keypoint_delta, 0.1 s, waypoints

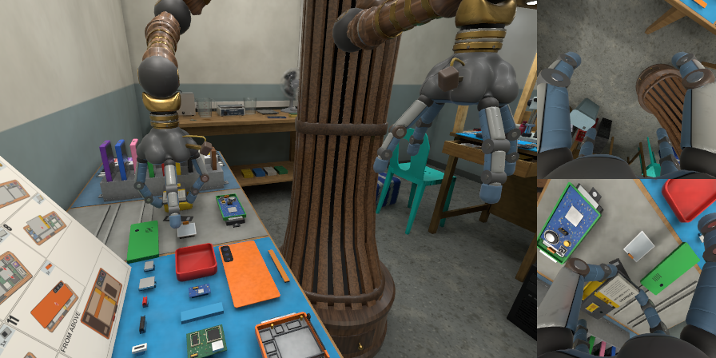R -227 296 591, 0 100 -1, -94 0 -33, 52, tips 0 -36 177, 138 0 161, -1 36 178, -139 0 163. L 312 148 444, 0 100 0, -100 0 2, 195, tips 0 110 179, 110 0 179, 0 -110 179, -110 0 179. Base. Camera 362, 1 37 93, 100 -2 0

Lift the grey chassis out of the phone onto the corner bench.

R396500475490500492517501502t500535479i501500500m500449464r500500500 L500500499 B500500500
